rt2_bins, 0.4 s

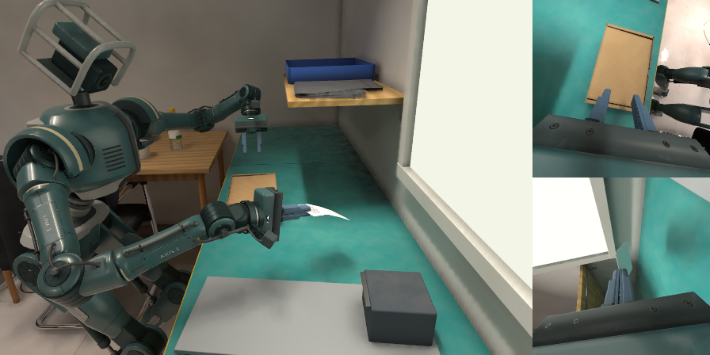R 656 -184 157, 79 59 -15, -9 -14 -99, 0. L 451 242 167, 10 -57 -82, -98 -18 0, 37. Base. Camera 707 -949 539, -16 92 -36, 99 16 -4

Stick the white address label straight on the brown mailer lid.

0 93 186 127 124 132 185 255 128 128 128 128 128 128 169 128 128 128
